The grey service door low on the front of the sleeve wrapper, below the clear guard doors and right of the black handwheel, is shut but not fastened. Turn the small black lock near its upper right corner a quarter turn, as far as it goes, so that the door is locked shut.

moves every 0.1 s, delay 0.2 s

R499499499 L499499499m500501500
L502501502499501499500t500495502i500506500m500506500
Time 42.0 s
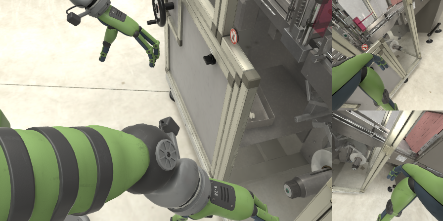C552 R519634295500600500599500490118t515472641i523610644m506610644e427527249 L471646410500600500401500510118t515527641i523390644m506390644e390514408

L507504506498502496500t500489502i500512500m500512500
L515510512496503492500t500489502i500512500m500512500
L522515519494504487500t500491503i500512500m500512500
L526519523493505482500t500491501i500512500m500512500
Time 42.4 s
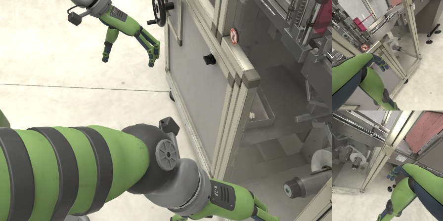C552 R519634295500600500599500490118t515472641i523610644m506610644e427527249 L473647411503600498401503512102t515518643i523400644m506400644e392515410

L527521525493505478500t500491500i500512500m500512500
L524521524495503475500t500495498i500512500m500512500
L522521522496501474500t500497498i500512500m500512500
L520520520498499473500t500499498i500512500m500512500
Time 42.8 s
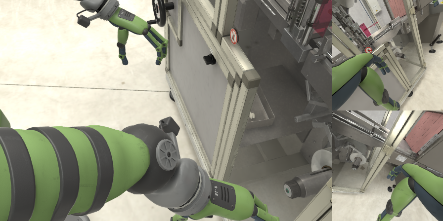C552 R520634295500600500599500490118t515472641i523610644m506610644e427527249 L482652417520598490404521516081t515509645i523413644m506413644e399521418

L519520519499497473500t500492499i500512500m500512500
L518519517499496473500t500490502i500512500m500512500
L518519517500495473500t500490502i500505500m500505500
L517519516500494473500t500489502i500505500m500505500
